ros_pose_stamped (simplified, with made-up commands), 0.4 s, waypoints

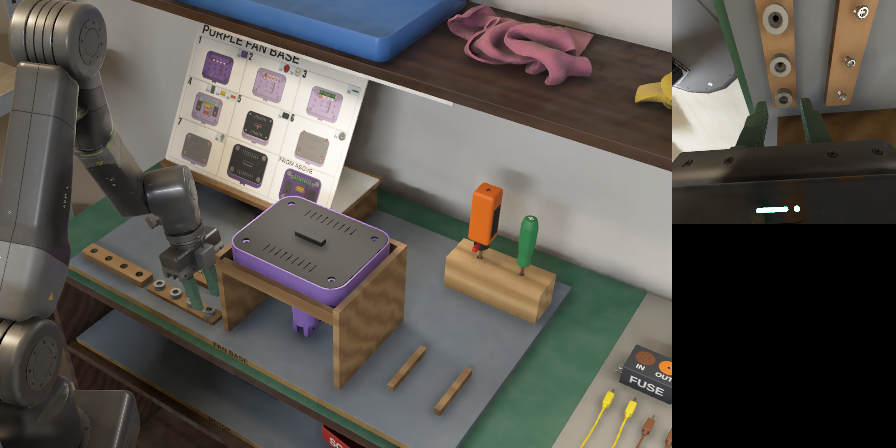R 420 -205 842, -12 -17 -98, 82 -57 0, 36. Camera -757 -458 1908, 79 1 -61, 1 -100 -1
pose: {position: {x: 0.4204, y: -0.2051, z: 0.8423}, orientation: {x: 0.880, y: 0.463, z: -0.091, w: 0.048}}
gripper: {position: 0.0360}

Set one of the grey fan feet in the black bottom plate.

pose: {position: {x: 0.4174, y: -0.2097, z: 0.8204}, orientation: {x: 0.880, y: 0.464, z: -0.091, w: 0.048}}
